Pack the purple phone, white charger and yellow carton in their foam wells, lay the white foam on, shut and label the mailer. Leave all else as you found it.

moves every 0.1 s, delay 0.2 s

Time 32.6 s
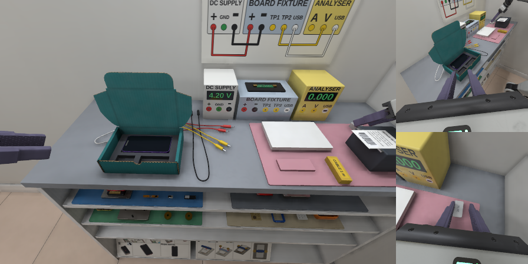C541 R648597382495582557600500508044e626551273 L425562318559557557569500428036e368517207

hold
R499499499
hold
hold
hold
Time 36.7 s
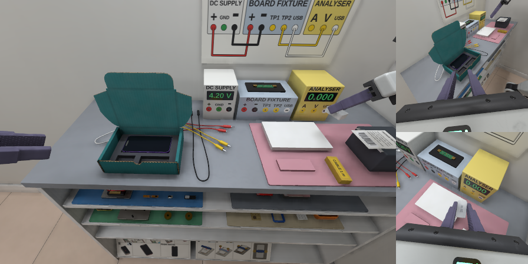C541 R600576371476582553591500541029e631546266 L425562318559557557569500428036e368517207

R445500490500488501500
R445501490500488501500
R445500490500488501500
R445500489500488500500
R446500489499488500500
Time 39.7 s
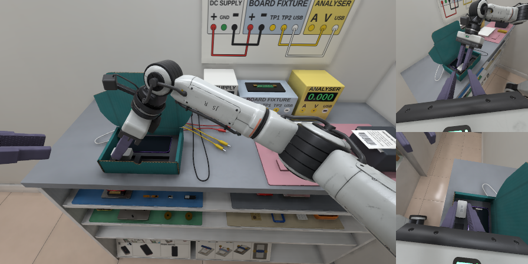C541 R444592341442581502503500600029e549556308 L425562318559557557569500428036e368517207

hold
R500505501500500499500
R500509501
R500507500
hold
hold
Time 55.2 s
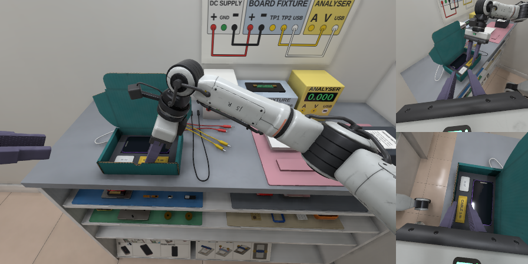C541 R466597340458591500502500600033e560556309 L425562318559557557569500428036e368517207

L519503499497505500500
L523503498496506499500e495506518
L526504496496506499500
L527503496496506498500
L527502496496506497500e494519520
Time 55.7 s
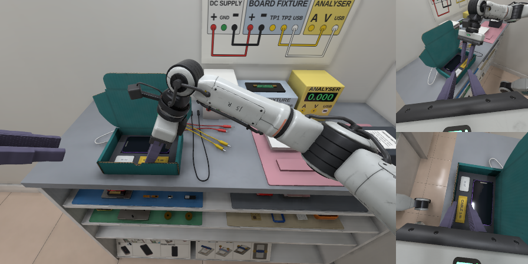C541 R466597340458591501502500600033e560556309 L434563317563560549563496423036e366520213

L525501496496505497500e495521519
L523500496496503497500e496524516
L518499497496501496500
L513498499497499495500e499530511
Re500500500 L507497501497496494500e500528505
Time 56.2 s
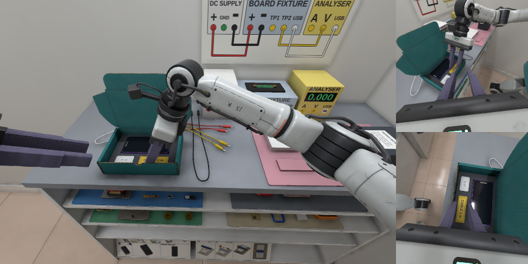C541 R466597340458591501502500600033e560556309 L447564315570560539556487418036e363530224

L502496501497494495500e502529502
L495498502497493495500e503530497
L491498504497491495500e504528495
L487500504497490495500e505524492
L486500504497491496500e504520491
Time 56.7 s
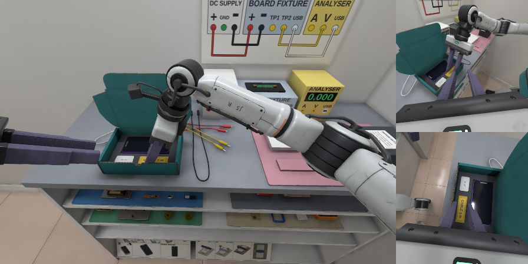C541 R466597340458591500502500600033e560556309 L450563315573555541560477424036e363547226

L485501503497491497500e504516491
L487501502498492498500e504513491
L489501501498494499500e503509493
L493500501499496499500e502505496
L497501501
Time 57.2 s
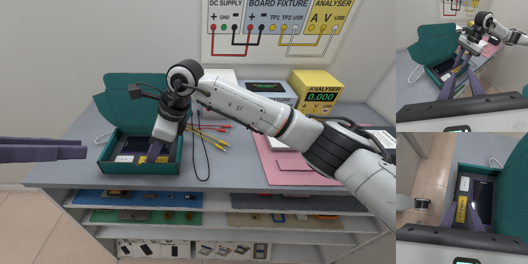C541 R466597340458591500502500600033e560556309 L443563317569553550570468436036e366558221

hold
hold
hold
Le502506503
Le506518508
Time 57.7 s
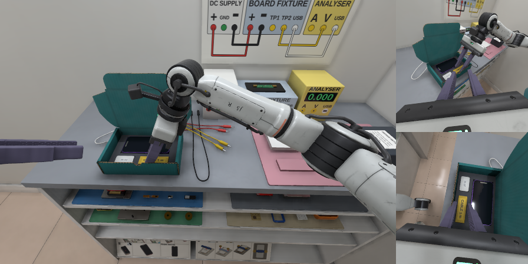C541 R466597340458591500502500600033e560556309 L441564317567552552572467439036e366559220

L499500500e510528512
Le513531515
Le515532518
L501500500e518532520
Le520531522
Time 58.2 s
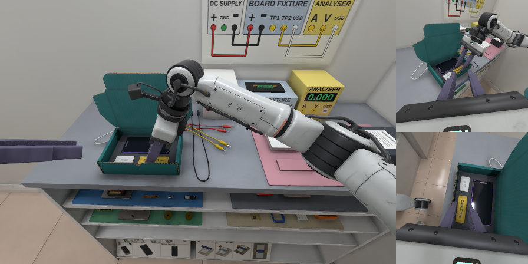C541 R466597340458591501502500600033e560556309 L440563317567552552572467439036e372573227

Le522529523
Le525527525
Le525523524
Le516513516
hold
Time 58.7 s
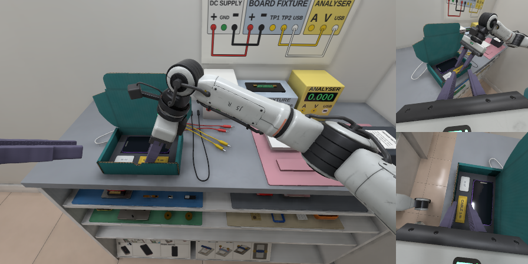C541 R466597340458591501502500600033e560556309 L441563317568552552572467439036e382587237

hold
R500490501 L512501499498499498500
R502479502 L525502499495498495500
R508469502 L538502499493496492500
R517465501500501500503 L547503499492495489500e515511511
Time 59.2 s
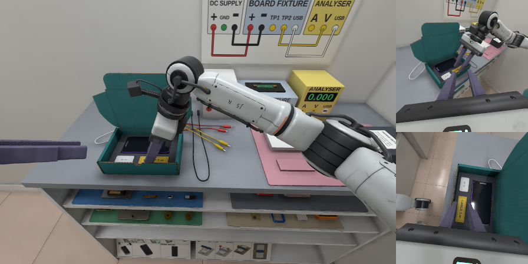C541 R466593340458591501502500600033e560553310 L446564317568552551572463442036e387590242

R530468502501505501500 L552504498491495488500e520513513
R541476502502510503495 L553504498490495488500e521512514
R548486503503514503500 L553503498490495488500e524512515
R551495504503516503489 L553503499491495488500e529515515
R552499504503517504500 L553504499491495488500e533516514
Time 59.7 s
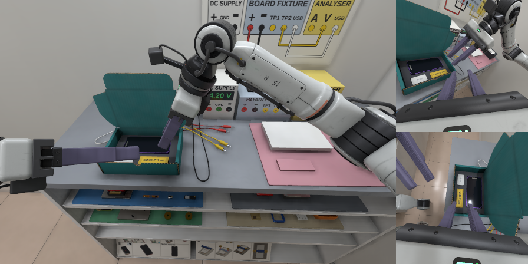C541 R481579341456589508513498599036e571549310 L470566317573547549568441455036e394595247

R552500504504518504497 L553504499491495488500e537515512
R552500504504518503500 L552504502491495489500e541515510
R552500504503517503497 L551505506491495489500e544514508
R552499504503517504500 L549506513491496490500e544512506
R553499504503517504500 L547508520492496491500e542509505
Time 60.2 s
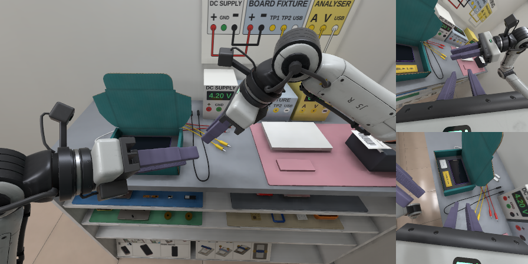C541 R509578343456585529545492589019e599553299 L499568317578539549556422473036e413603255

R553499504504517503500 L544509526494496492500
R553500504504518503495 L541510530494496492500
R553500504503518504500 L539510533494497492500
R554499504503517504497 L539510534494497493500
R554499504504517503500 L539511534495496494500
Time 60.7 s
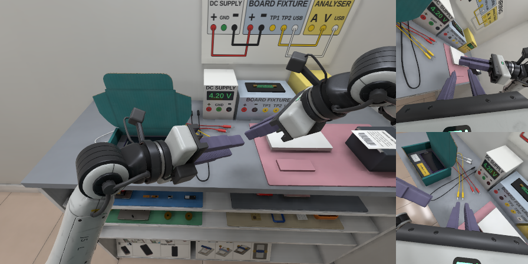C541 R541578346464578551574492566014e625552274 L526573331581532549542410489036e438607259

R554499503504517503500 L539511534495496493500
R554499503504518504500 L537512534495496493500
R554499503504518504497 L536514532495497494500e518489514
R554499503504517503504 L528521524496498496500e507492511
R554499503504517503490 L517527517497498497500e505498502
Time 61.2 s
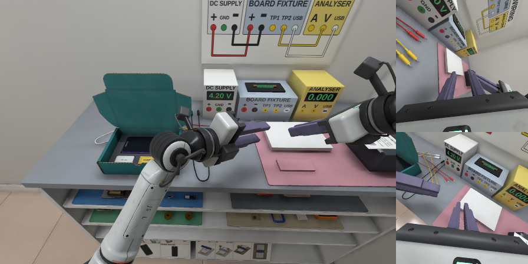C541 R568577347476572565591493541006e635543254 L545577347582527551532405500036e452604263

R555499502504518504500 L509528510e502503495
R555500502504518504500 L504526505
R549505506503516503500 L501517502
R541512511503513503500
R526520516502508502500
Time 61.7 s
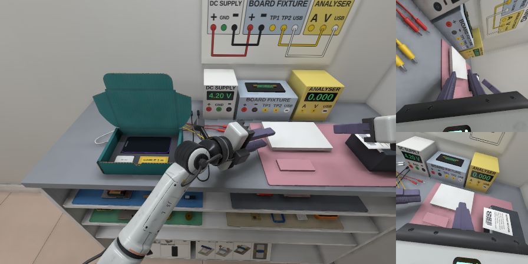C541 R600577349496566575600499507000e638526233 L553590354582526551528404504036e454602265

R511524519501504500500
R502524519
R500521516
R500512509
R500504503
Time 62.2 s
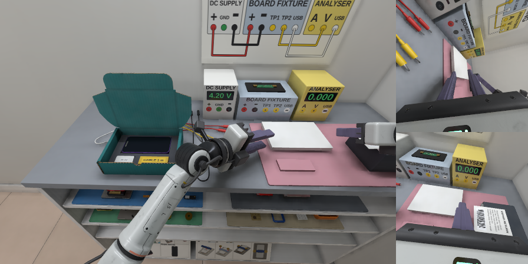C541 R607589359501564577600500499000e638533240 L552591354582526551528404504036e454602265

hold
hold
R500507507
R500513514
R500517517
R501515516
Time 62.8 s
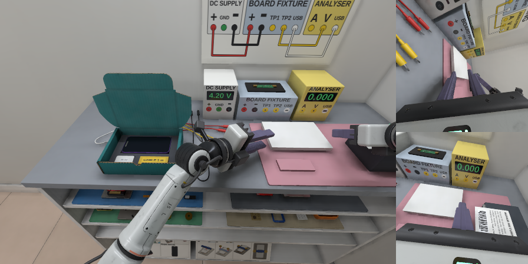C541 R607591361501564577600500499000e638535242 L552591354582526551528404504036e454602265

R501511513
R500507509
R500504505
R501504502
R501504500
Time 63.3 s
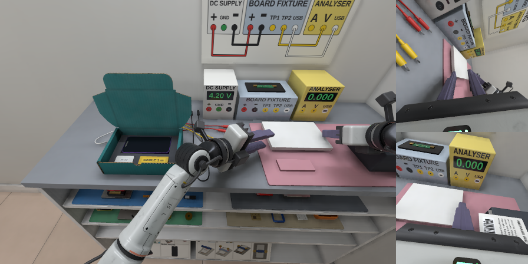C541 R607598368501564577600500499000e637543249 L552591354582526551528404504036e454602265

R501504500
hold
hold
L509503506
L517505512e506491512
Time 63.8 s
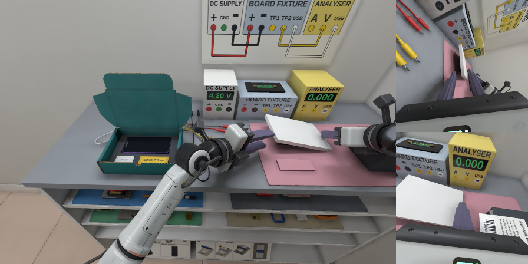C541 R607599369501564577600500499000e637543249 L552591354582526551528404504036e454602265

L521506513e505488517
L520506513e506488515
L518505512501499500500e506488514
L516504510e504488514
L509503507
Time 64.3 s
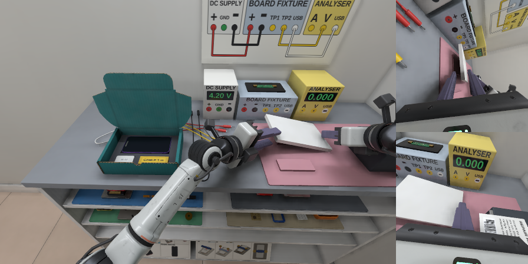C541 R607599369501564577600500499000e637543249 L561593359582526551528404504036e457598271

hold
hold
hold
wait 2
L500501500500500500493
hold
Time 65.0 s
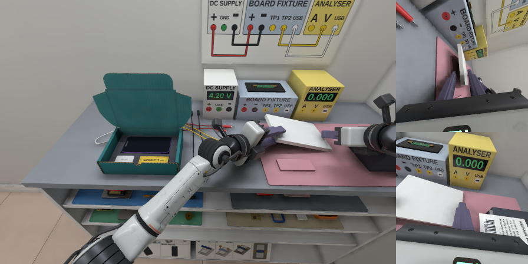C541 R607599369501564577600500499000e637543249 L565594362581525552528404503036e459594275

hold
L500500500500500500504
hold
L500500500499500500493
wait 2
L501500500500500500493
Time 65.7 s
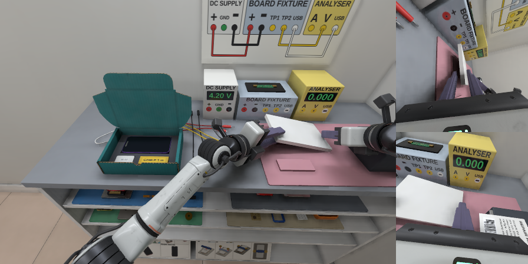C541 R607599369501564577600500499000e637543249 L565594362581526552528404504029e459594275

hold
L500501501500500500494
hold
hold
hold
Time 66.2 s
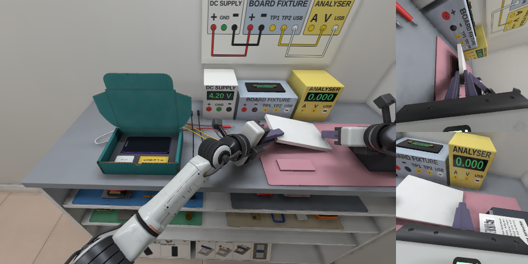C541 R607599369501564577600500499000e637543249 L565594362582525552528404503013e459594275

L500502500500500501496
hold
L500502500499500501500
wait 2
R500496491
R500489483 L499500500
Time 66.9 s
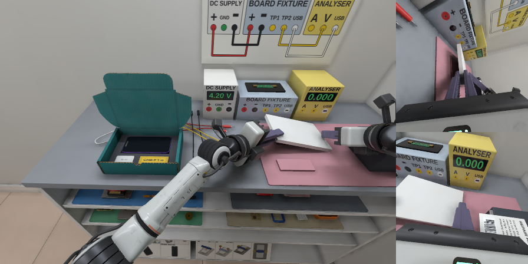C541 R607599369501564577600500499000e637543249 L565594362582524552527404502012e458595275

R500481481 L498491498
R498479482 L495480495
R497478485 L490474490500500500504
R496478487 L485472485500500498500
R496478488 L476477477501501497500
